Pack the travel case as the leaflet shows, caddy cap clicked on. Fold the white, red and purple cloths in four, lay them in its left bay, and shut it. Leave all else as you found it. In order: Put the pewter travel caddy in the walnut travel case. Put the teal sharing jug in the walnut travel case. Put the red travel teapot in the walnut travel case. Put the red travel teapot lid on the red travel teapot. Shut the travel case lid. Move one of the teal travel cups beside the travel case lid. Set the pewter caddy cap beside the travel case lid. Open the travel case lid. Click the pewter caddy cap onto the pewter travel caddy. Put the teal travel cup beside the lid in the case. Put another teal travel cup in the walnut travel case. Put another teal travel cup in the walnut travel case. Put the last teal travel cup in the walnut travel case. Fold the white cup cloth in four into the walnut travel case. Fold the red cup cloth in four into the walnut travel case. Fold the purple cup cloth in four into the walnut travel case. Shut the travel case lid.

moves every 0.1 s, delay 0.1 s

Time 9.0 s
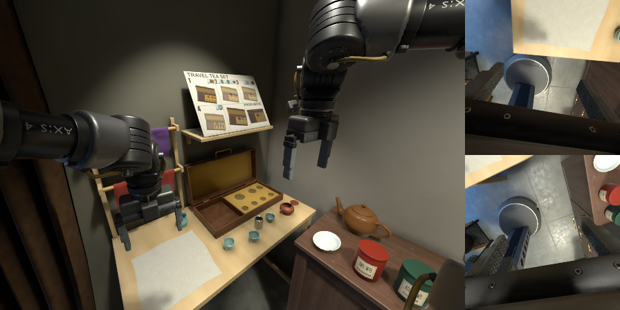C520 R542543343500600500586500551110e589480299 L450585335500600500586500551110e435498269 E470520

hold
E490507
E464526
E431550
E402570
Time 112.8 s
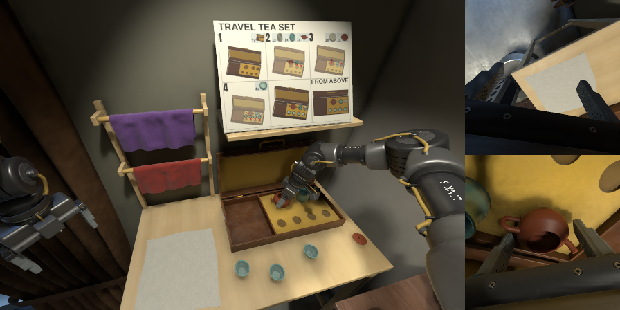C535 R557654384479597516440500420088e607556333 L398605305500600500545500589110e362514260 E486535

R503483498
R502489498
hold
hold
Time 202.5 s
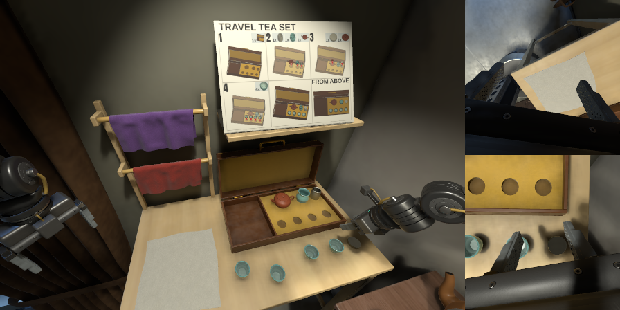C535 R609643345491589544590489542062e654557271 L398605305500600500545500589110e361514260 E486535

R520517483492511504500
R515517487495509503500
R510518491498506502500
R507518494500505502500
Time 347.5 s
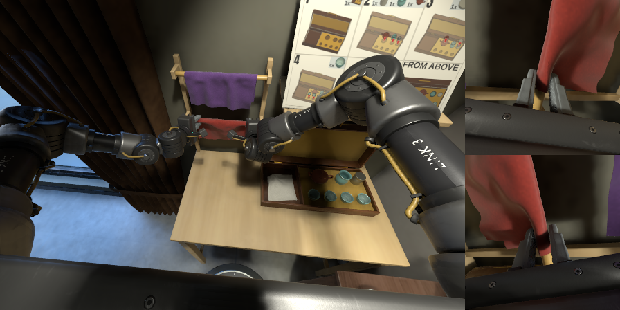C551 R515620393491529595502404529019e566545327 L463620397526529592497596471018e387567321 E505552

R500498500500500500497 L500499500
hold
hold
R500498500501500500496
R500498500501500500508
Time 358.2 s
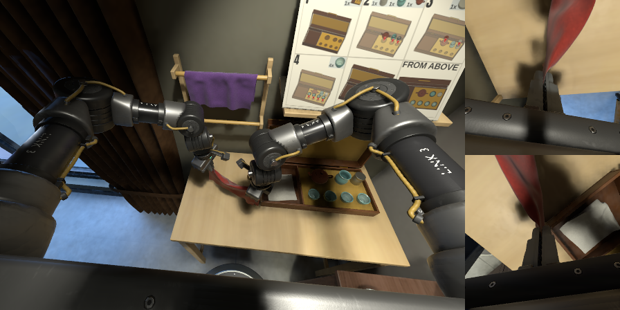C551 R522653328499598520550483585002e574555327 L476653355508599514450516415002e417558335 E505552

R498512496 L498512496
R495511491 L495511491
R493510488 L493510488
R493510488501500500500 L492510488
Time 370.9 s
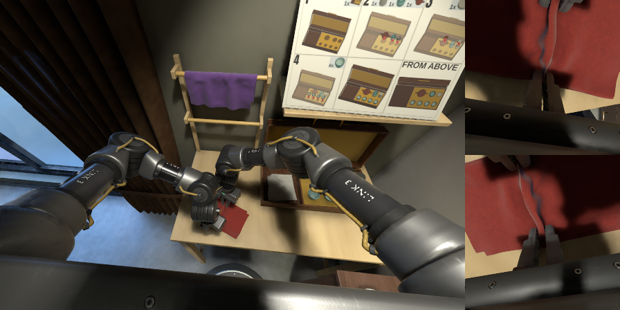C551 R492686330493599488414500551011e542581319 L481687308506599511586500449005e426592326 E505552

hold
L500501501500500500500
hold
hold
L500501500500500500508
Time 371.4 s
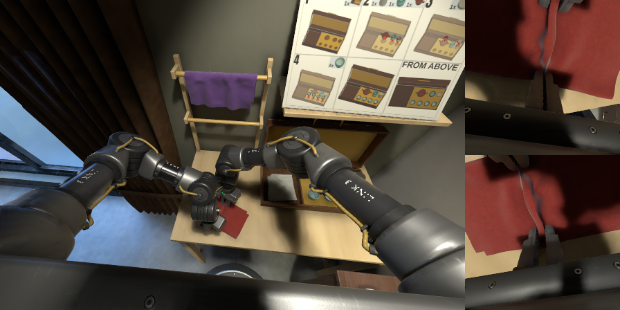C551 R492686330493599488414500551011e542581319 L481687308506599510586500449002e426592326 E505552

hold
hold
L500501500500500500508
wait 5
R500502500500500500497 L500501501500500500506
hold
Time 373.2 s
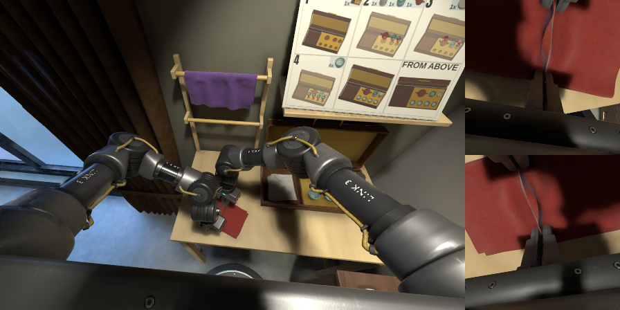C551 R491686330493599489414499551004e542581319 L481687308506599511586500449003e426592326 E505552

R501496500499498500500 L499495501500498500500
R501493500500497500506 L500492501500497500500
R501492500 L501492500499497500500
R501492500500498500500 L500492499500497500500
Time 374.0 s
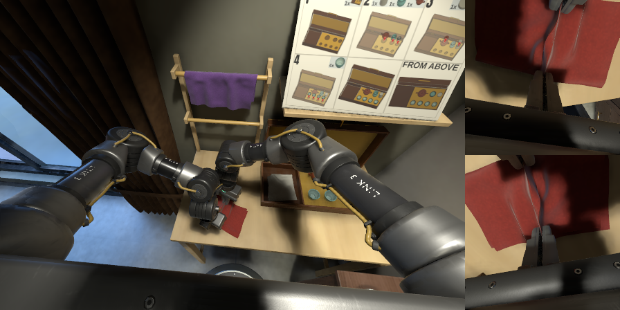C551 R492680330493599488412500548003e544577321 L481680309506599511588499453003e426589328 E505552

R503482499500503500500 L500482500500504500500
R503482499499504500500 L500482500501504500500
R502482499499504500500 L499482501501504500500
R502482499500504500500 L500482501501504500500e503483507
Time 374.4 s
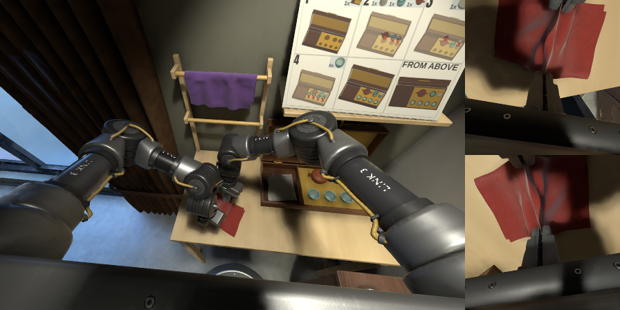C551 R493673329492599488415500552003e548572323 L481673309507599511586500448003e426584330 E505552

R503483499500503500500 L500484501500503500500
R502489499500502500500 L500489500500502500500
hold
hold
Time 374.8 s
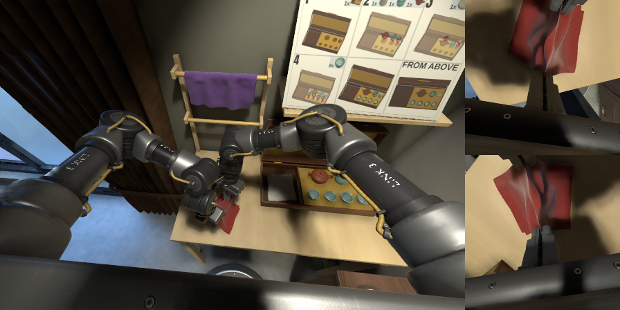C551 R494667329492599488417499555003e551568324 L481667309508599511584500445003e427578332 E505552

hold
hold
R503493499500503500500 L501493501501503500500e505488504
R505485499501506501500 L501485502501507501500e509475508
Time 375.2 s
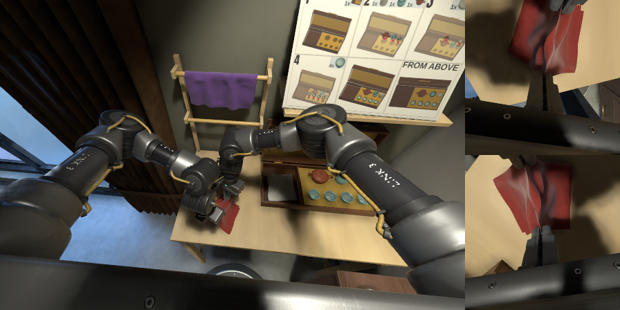C551 R494667329492599488417500555003e551568324 L481667309508599511583500445003e427578332 E505552

R507481500501508502500 L502481503501508501500e508473508
R507481499501508502500 L502482503501508501500
R506482499501508501500 L501482503501508501500
R506482499501508501500 L501482503502508501500
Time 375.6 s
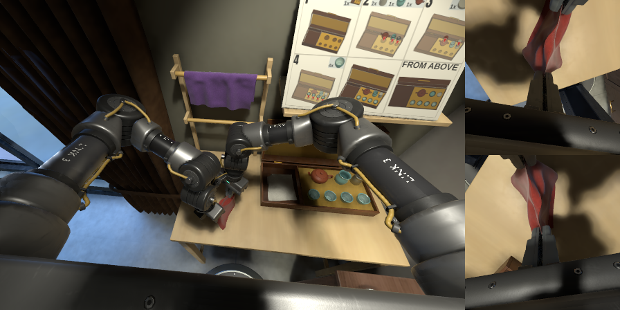C551 R496659329488599491423497564003e557565326 L481660310508599513577502436003e430569335 E505552

R508483499501508501500 L503483504502508500500e508476504
R512484500501509500500 L507483505502509500500e511472504
R514484501501508500500 L510483506502509500500e511475502
R515484501501508500500 L511484506502508500500e509481501
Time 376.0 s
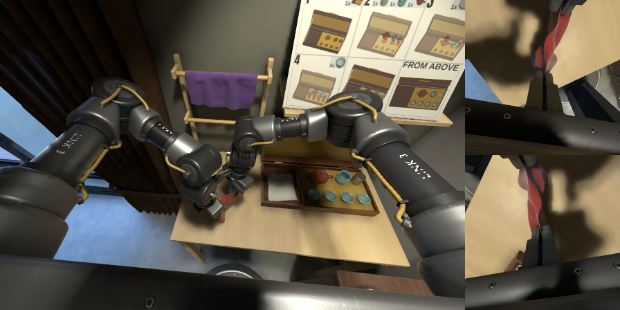C551 R500653329487599494432495573003e564561326 L483652312509599514568504427003e433560336 E505552

R515484501502508501500 L510484505502508500500
R513485501502508501500 L509484505502508500500
R508490500501505500500 L505490503
L502496501501502500500
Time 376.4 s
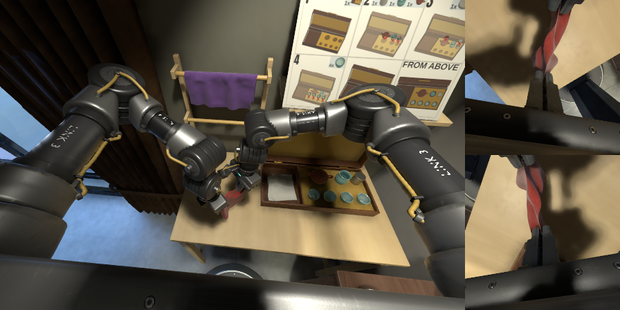C551 R506646329485599498440492580003e572557327 L487646314511598516560506420003e436552337 E505552

hold
hold
R500500500
L500500500
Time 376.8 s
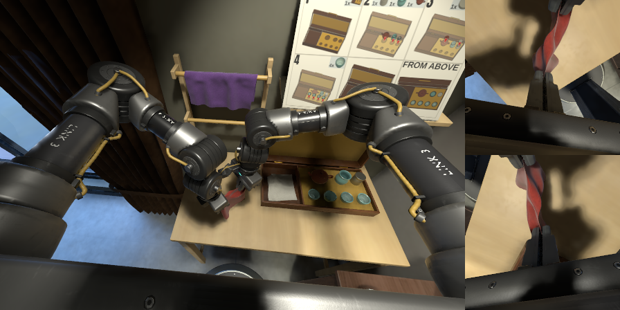C551 R506646329486599498440493580003e573556327 L487646315511598517559507420003e437551337 E505552

hold
hold
hold
hold
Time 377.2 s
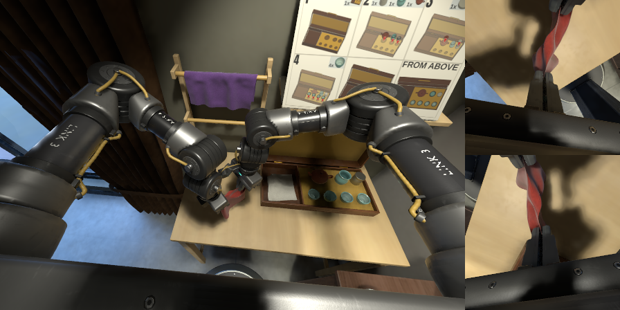C551 R506646329486599498440493580003e573556327 L487646315511598517559507420003e436551337 E505552

hold
hold
hold
hold
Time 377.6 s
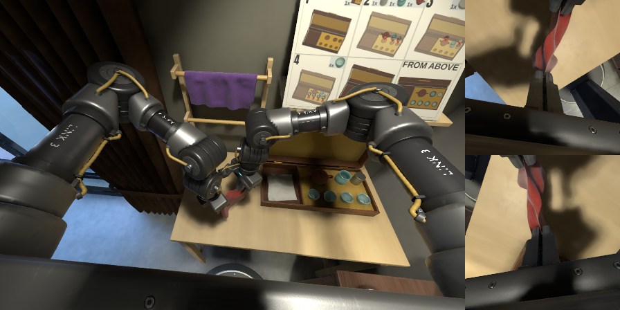C551 R506646329486599498440493580003e573556327 L487646315511598517559507420003e436552337 E505552

hold
hold
hold
hold
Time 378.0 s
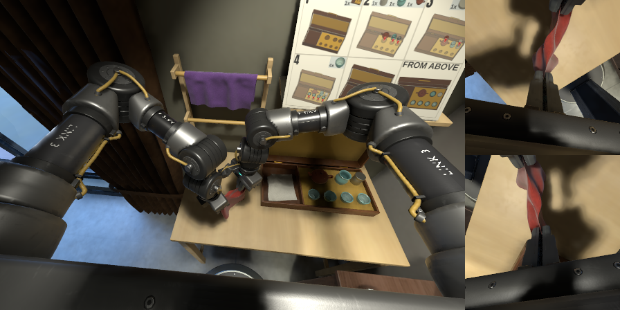C551 R506646329486599498440493580003e573556327 L487646315511598517559507420003e436552337 E505552

hold
R512501499501505500500e511498499 L511501502501505499500
R524503498501510500500 L521503505502510499500
R532504496501512500500 L528504506502512499500
R533504496501513499500 L529503506502512499500
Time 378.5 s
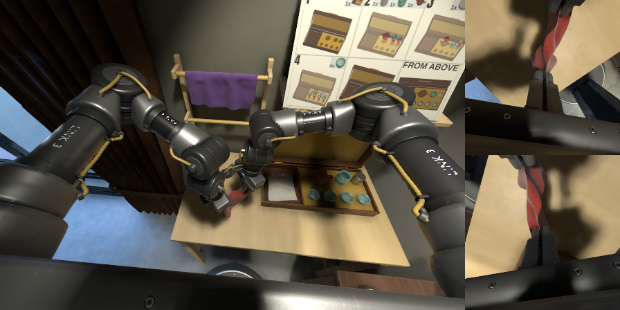C551 R511647329486599500446492584003e578556326 L491646316513598517554507416003e439553337 E505552

R532504496502513499500 L528503505502513498500
R530503496502512499500 L526504505502513498500
R529503496502512499500 L525504506502513498500
R530504496501512499500 L527503505502512499500
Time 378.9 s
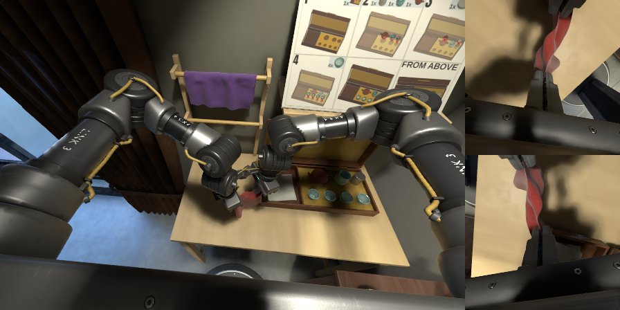C551 R523648327487599505461490592003e589558324 L502648318517597517539509408003e443555336 E505552

R531505493500512499500e524499492 L528504501501511498500
R531506489500511499500e522501491 L530505497500511498500
R530506487500510498500e522503491 L529506495500511497500
R530506486500510497500e521504490 L529505495500511497500e517506497
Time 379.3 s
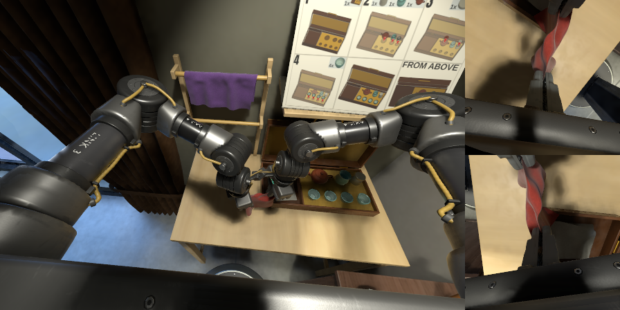C551 R536650324489599508477490597003e599558320 L513650319522596515523509403003e449558335 E505552

R530506487499511498500e521503490 L528506495500510497500e517506495
R530506487499511498500 L529505495500510497500
R530506486499511498500 L529506494500511497500
R530506487500510498500 L529506495500511497500
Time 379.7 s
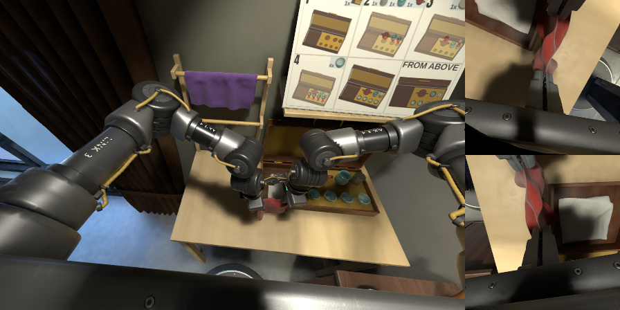C551 R548652319493599509492491599003e608560316 L526652317528596511509509401003e456561334 E505552

R527506493500509498500 L527506500500509497500
R524506500500507497500 L524506505500507497500
R522506503500506497500 L523505508500506497500
R521506504500506497500 L521506509500506497500
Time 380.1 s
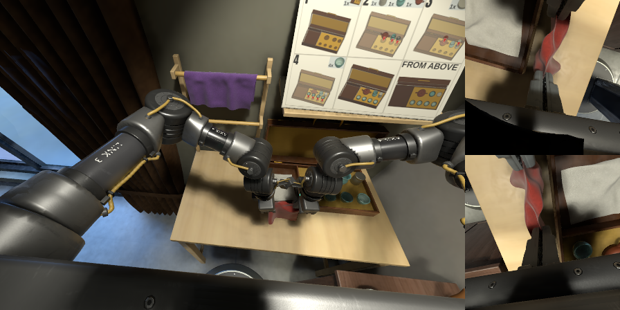C551 R559655316498600509504491599003e616561311 L536655317532594507496509400003e461564332 E505552

R514506509501504498500 L514505512501504498500e508502497
R506505514503502499500 L507505514503502498500e503500499
R502505516504500500500 L502504516504500497500
R501505516505500500500 L500505517504500497500
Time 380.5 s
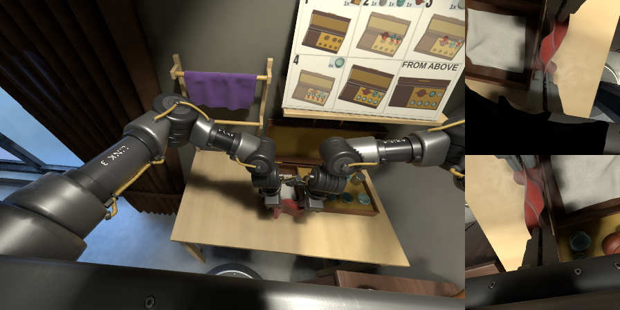C551 R565658320501599511509489599003e619562309 L543657322535593506490510401003e464566331 E505552

R501505517505500499500 L500505518504500498500
R501505517505500499500 L502505516505500498500
R501505517504500500500e499501501 L502505516505500498500
R501505516504500500500e499501501 L502505516504500497500
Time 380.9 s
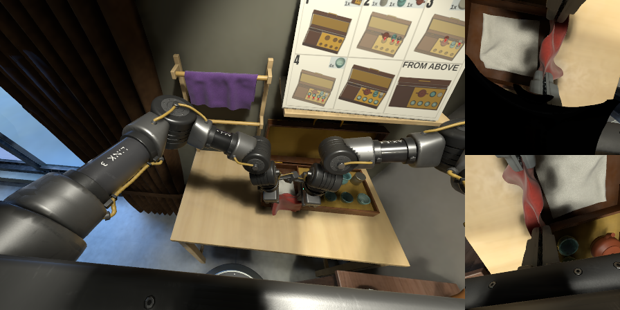C551 R566660326502598517509483598003e619564309 L544659328538592512490517402003e463568331 E505552

R501506515503500500500 L501506515503500498500
R501507514502500499500 L501507514502500498500
R501508513502500500500 L501508513
R501508513502500500500 L501508514501500499500
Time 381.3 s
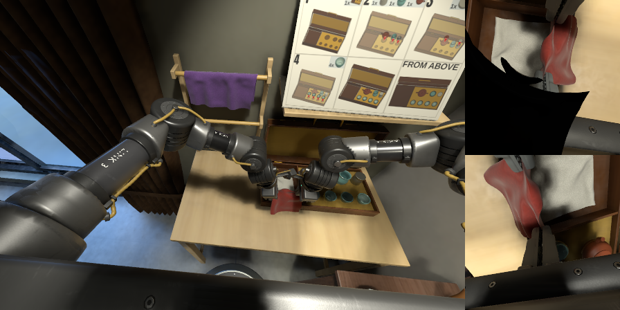C551 R567662333502598521509479597003e618565309 L544662335541590516491521403003e461570331 E505552

R502508513502500500500 L501508513502501499500
R501508513502500500500 L502508513
R501509513502500500500 L501508513502500499500
R501509513 L501508513502500498500e502505498
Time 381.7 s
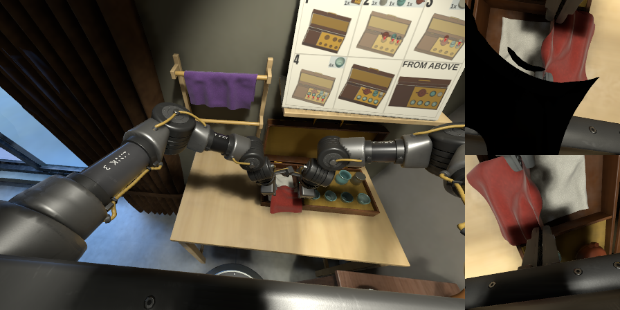C551 R567665338502597524509476597003e618567309 L545665340542589517490523403003e461572330 E505552

R501508513502500500500 L501509513
R501507513 L501508512501500499500
R501505508 L501505508
hold
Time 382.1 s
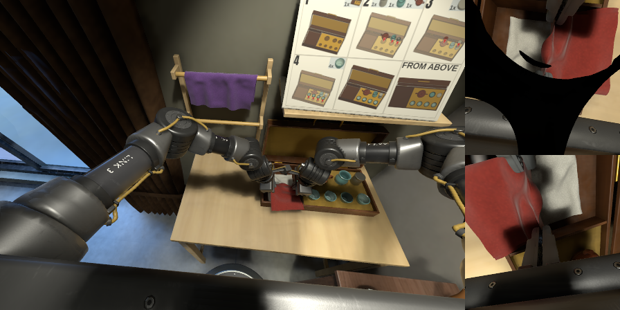C551 R568670344502597526509474596003e616570309 L545669346544588519491525404003e462575329 E505552

hold
L499499499
hold
hold
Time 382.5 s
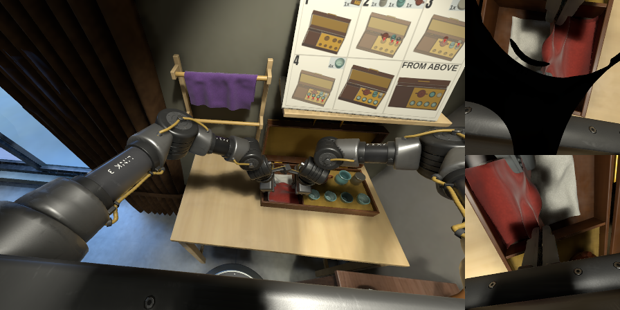C551 R568670345502597526509474596003e616570309 L546670346544588519491525404003e462575329 E505552

hold
R500502505501500499500 L500502505501500500500
R501505511 L500505511
R501506514502500500500 L500507514502500499500
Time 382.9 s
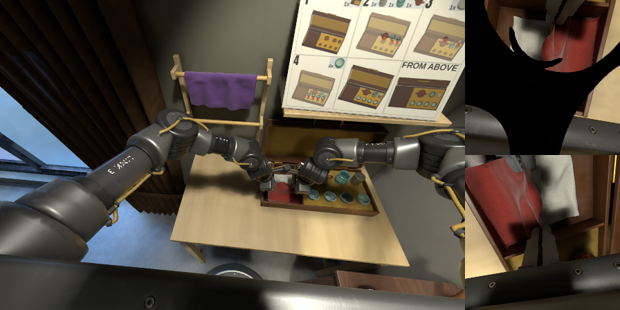C551 R568671346502596526509473596003e616570310 L545670348544588520491526404003e462575329 E505552

R500506514 L500506514
R500506514502500500500 L500506514502500500500
R500506514 L500505514
R501506513502500500500 L500506513502500500500
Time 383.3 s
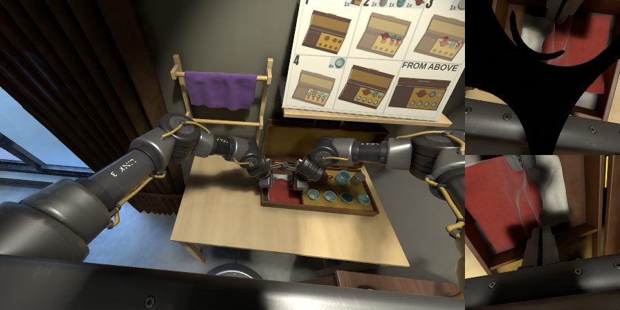C551 R568673352502596528509472595003e614572310 L545673354544587521491528404003e463578328 E505552

R501506513e493502504 L500506513
R501506513502500500500 L500506514502500499500
R501506514 L500505514
R501507511 L500507512501500500500
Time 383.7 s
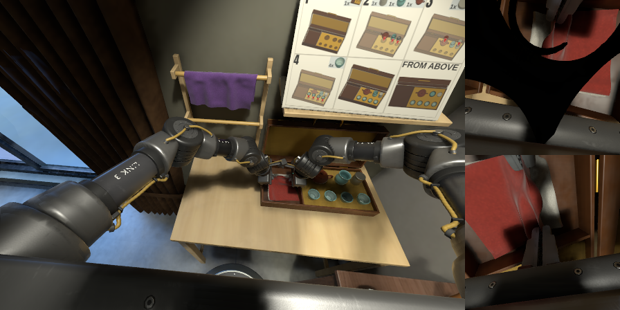C551 R568676357502595530509470595003e611573311 L546675359545586523491530405003e465580326 E505552

R500507509 L500508509
R500508508 L500508508
R501508508 L500507508
R501505505 L500505505
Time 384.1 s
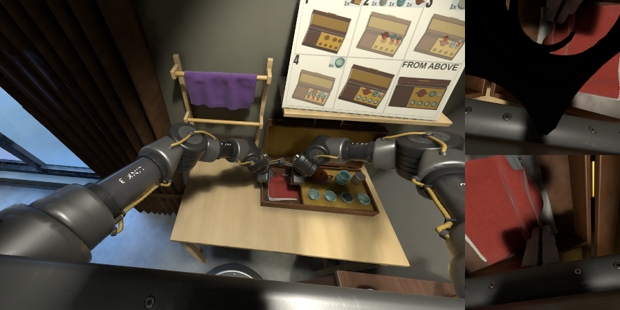C551 R568679361502595530509469595003e609575312 L546678363545586524491530405003e467583324 E505552

hold
hold
hold
R500500500501500500533 L500499500500500500533
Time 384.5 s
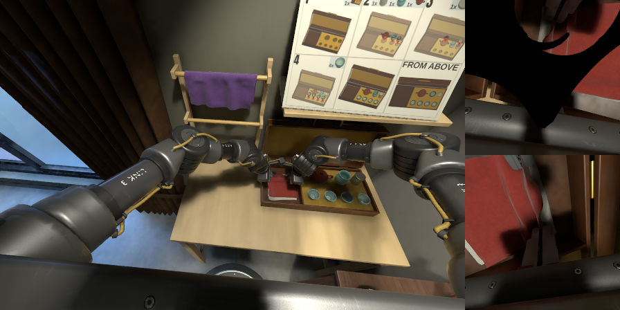C551 R569680362502595531509469595003e608576312 L546679364545586524491530405003e469584323 E505552

hold
hold
L500500500
hold
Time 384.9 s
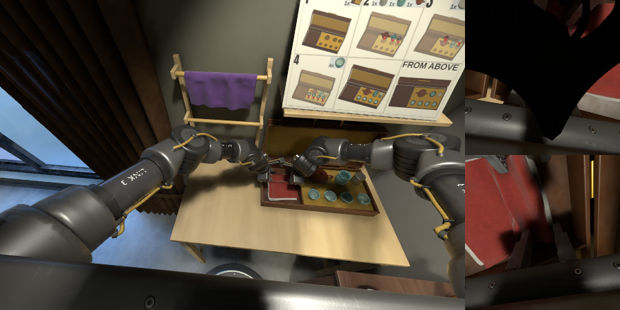C551 R569680362502595531509469595036e608576312 L546679364545586523491530405036e469584323 E505552

hold
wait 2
R500495501 L500495501501500500500
R500490502501500499500 L500490502502500500500
R500487502503500499500 L500488503503500500500
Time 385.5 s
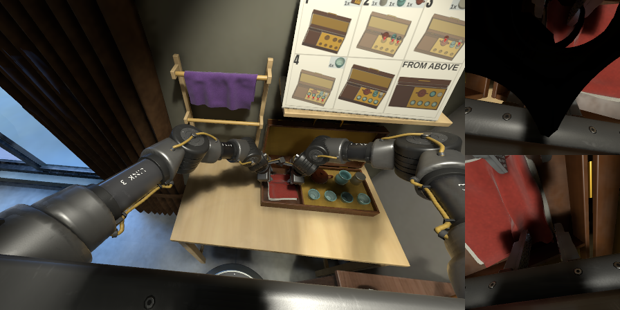C551 R569679362502595532509468594036e608576312 L546678364545586524491531405036e469583324 E505552

R500487501503500500500 L500488501503500500500
R500482498504500500500 L500483497504500500500
R499478494505500499500 L499478494505500500500
R499476492506500499500e511486497 L499476492506500500500
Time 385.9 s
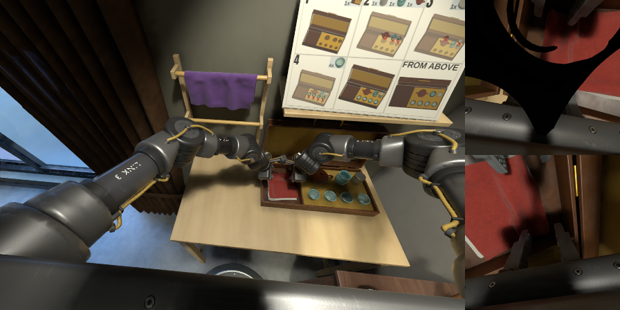C551 R569672362503593536508463593036e611573311 L546672364544585529491536407036e466579326 E505552

R499477492506500500500e510486497 L499477492506499500500
R499485495e508492497 L499485495
Re502498499
R500500500
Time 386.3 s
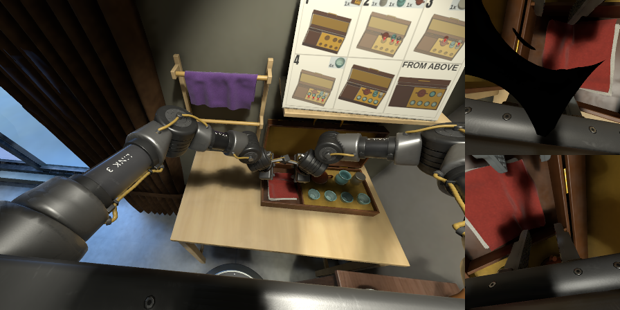C551 R569664360503590542508457590036e616568311 L546664362544583535492542410036e462574330 E505552

hold
L500500500
hold
hold
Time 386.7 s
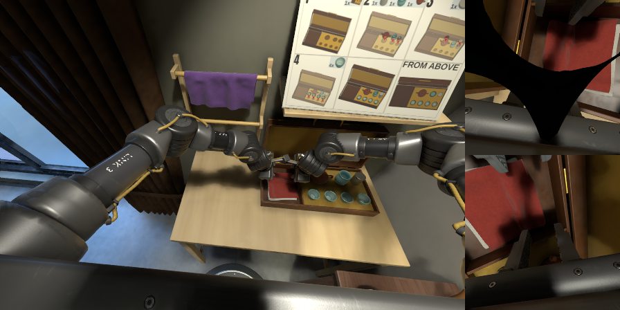C551 R569665360503591542508458590036e616568310 L546664362544583534492542410036e462573329 E505552

R499500499 L500499499
L500500499
hold
hold
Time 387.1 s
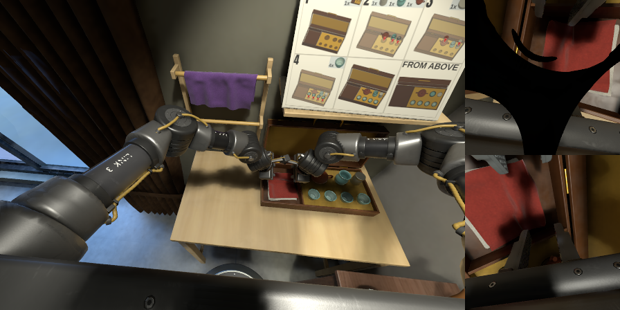C551 R568665359503591542508458590036e616568310 L546664361544583534492542410036e462573330 E505552

hold
R494491491 L492491490500500501500
R488483481499500501500 L485483481499500502500
R485478476499499502500 L481477477499499502500
R484478477499499502500 L479478477499499502500
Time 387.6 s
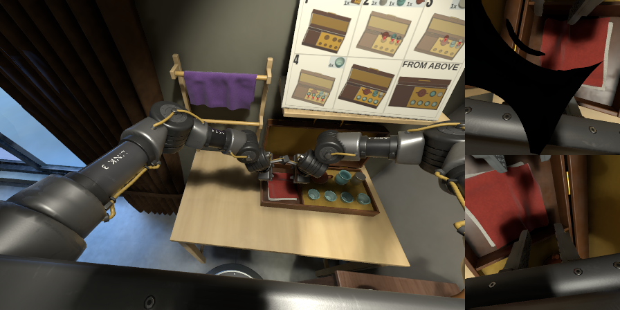C551 R566661356502591542509458590036e615566310 L542661358543584534491541409036e458570331 E505552

R481480484500499502500 L474481483499499503500
R476483490500499502500 L468483491500499503500
R472485495500499502500e482491513 L464485495500499503500
R470484495500499502500e480489514 L462484496500499502500
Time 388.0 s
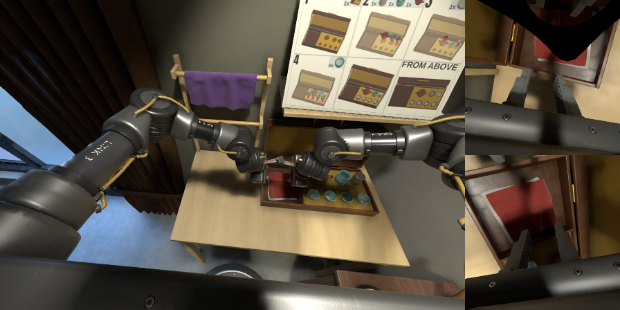C551 R558653349499591542508459591036e614563312 L532653351540585534491541409036e450564335 E505552

R470484494500499502500e479490513 L462484495500499502500
R471484494500499502500e481490513 L463484495500499502500
R472484493500499503500e479489511 L463484495500499503500
R473484494e479490512 L464484495500499503500
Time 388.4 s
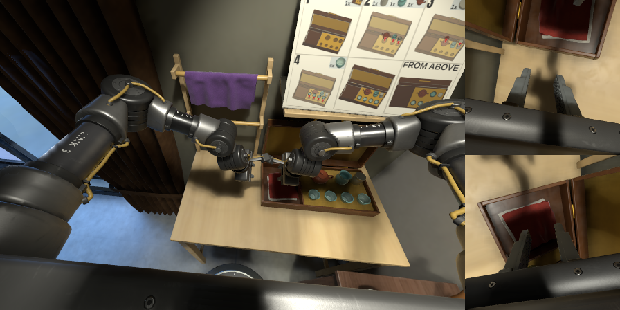C551 R547647346495591542508459591036e606559317 L518646349537586535492541409036e438557336 E505552

R473484495500499502500e478491510 L464485496500499503500
R472484496500499502500e478490510 L463484496500499502500
R473479500502499502500e478485509 L464479501501499502500
R475473504504498502500e480479508 L465473505503499502500
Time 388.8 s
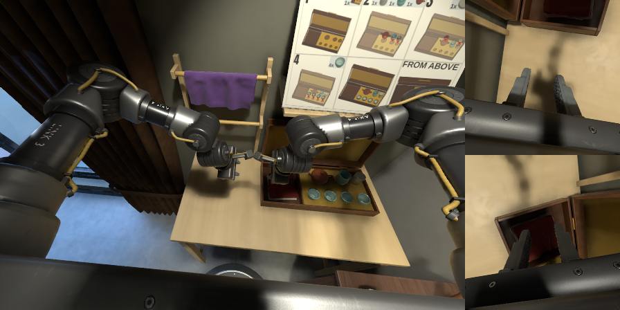C551 R535640344492590542509459591036e597554321 L502640347533587536491541409036e425550336 E505552

R476469506505498503500e479468507 L466470508505498503500
R477470507505498503500e479467505 L467470508505498503500
R476469508505498502500 L467469509505499502500
R476470507505498502500 L466470509505499502500
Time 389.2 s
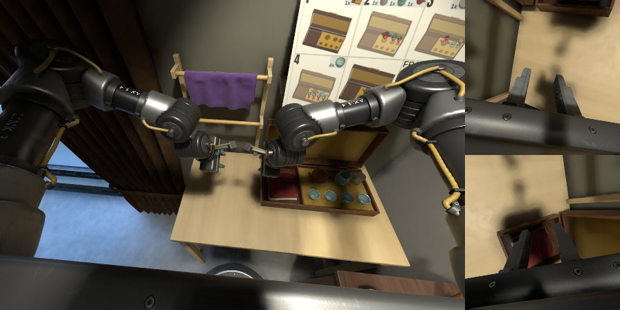C551 R525628347488587547508453588036e588543324 L488628350530586542492546412036e414539334 E505552

R476469507505499502500 L465470509505498502500
R476469507505499502500 L466470509505498502500
R476469508505498503500e483476499 L467470508505498502500
R477469508505498503500e481467496 L467469508505499503500
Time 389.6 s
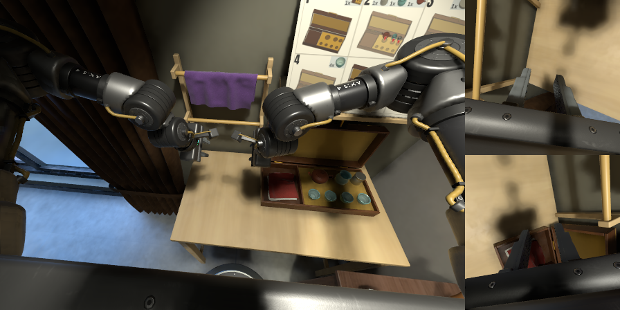C551 R515616349484583553508448585036e581534325 L474616353527583548493552415036e401530328 E505552

R477469507505498503500e480468495 L467469508505499503500
R478469508506499502500 L468469509505498502500
R487470511506499501500 L480470513506498501500e483482484
R497471516507500500500 L493471517507499501500e495484491
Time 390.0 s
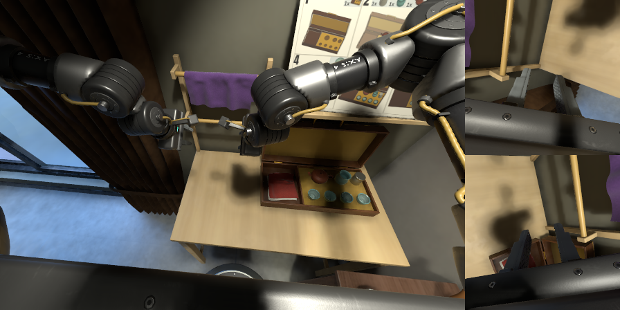C551 R506604353480579558508442581036e573523323 L461603357523580555492558419036e388522320 E505552

R505472519508500499500 L503472519508499501500e503485496
R507472519508500499500 L505472519508499500500e504486496
R506471518508501499500 L503471518508499500500
R503471517508501499500 L501471517508499500500
